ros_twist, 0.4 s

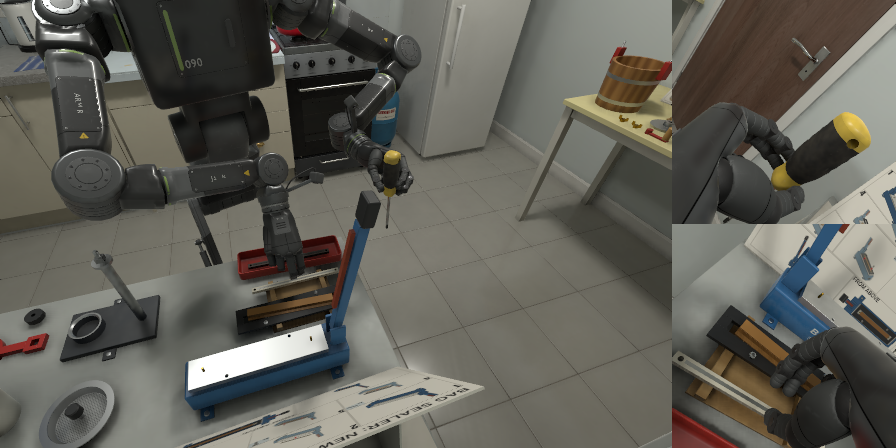R 395 -1 71, 0 0 -100, 97 -25 0, 19, tips 15 30 124, 23 64 125, 6 63 125, -10 40 66, -21 39 60. L 443 218 237, 81 -55 -20, -56 -83 0, 20, tips 15 -29 124, 24 -63 125, 6 -65 125, -10 -43 56, -22 -42 51. Base. Camera 877 -176 659, -63 38 -68, 52 85 -1

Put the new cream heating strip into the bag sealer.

right_twist: {linear: {x: 0.003, y: 0.001, z: -0.080}, angular: {x: 0.00, y: 0.00, z: -0.02}}
right_gripper: {position: 0.019}
right_thumb: {thumb_x: 0.000, thumb_y: 0.000, thumb_z: 0.000}
right_index: {index_x: 0.000, index_y: 0.000, index_z: 0.000}
right_middle: {middle_x: 0.000, middle_y: 0.000, middle_z: 0.000}
right_ring: {ring_x: 0.000, ring_y: 0.000, ring_z: 0.000}
right_little: {little_x: 0.000, little_y: 0.000, little_z: 0.000}
left_twist: {linear: {x: 0.000, y: 0.000, z: 0.000}, angular: {x: 0.00, y: 0.00, z: 0.00}}
left_gripper: {position: 0.006}
left_thumb: {thumb_x: 0.000, thumb_y: 0.000, thumb_z: 0.000}
left_index: {index_x: 0.000, index_y: 0.000, index_z: 0.000}
left_middle: {middle_x: 0.000, middle_y: 0.000, middle_z: 0.000}
left_ring: {ring_x: 0.000, ring_y: 0.000, ring_z: 0.000}
left_little: {little_x: 0.000, little_y: 0.000, little_z: 0.000}
cmd_vel: {linear: {x: 0.000, y: 0.000}, angular: {z: 0.000}}
